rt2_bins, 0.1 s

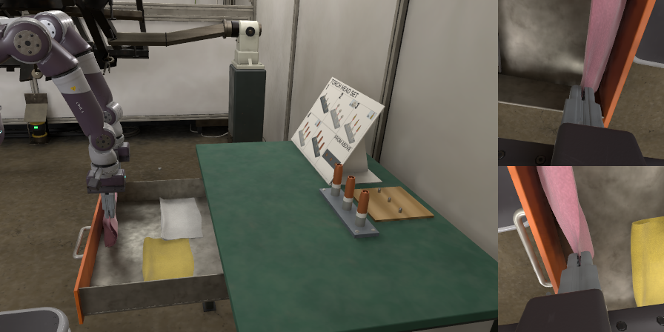R 452 -108 816, -1 0 -100, 100 -1 -1, 2. L 453 96 816, 0 0 -100, -100 0 0, 2. Base. Camera 608 -1143 1414, 20 89 -41, 98 -21 4

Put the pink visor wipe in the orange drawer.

0 133 128 124 128 128 128 249 133 128 123 128 128 128 251 128 128 128
